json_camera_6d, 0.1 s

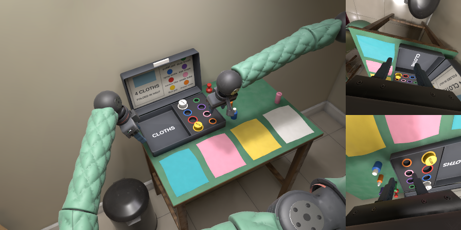R 184 -28 1160, -6 41 91, -90 37 -22, 46. L -125 71 1046, 40 51 76, -41 -65 64, 59. Camera 959, -9 -67 -73
{"right": {"position": [0.184, -0.028, 1.160], "rotation": [0.424, 0.835, -0.350, -0.904, 0.365, -0.223], "gripper": 0.046}, "left": {"position": [-0.125, 0.071, 1.046], "rotation": [-0.821, 0.569, 0.047, -0.411, -0.646, 0.644], "gripper": 0.059}}

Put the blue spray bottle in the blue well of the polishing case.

{"right": {"position": [0.222, -0.044, 1.168], "rotation": [0.424, 0.835, -0.352, -0.904, 0.366, -0.220], "gripper": 0.046}, "left": {"position": [-0.125, 0.071, 1.046], "rotation": [-0.821, 0.570, 0.047, -0.411, -0.646, 0.644], "gripper": 0.059}}
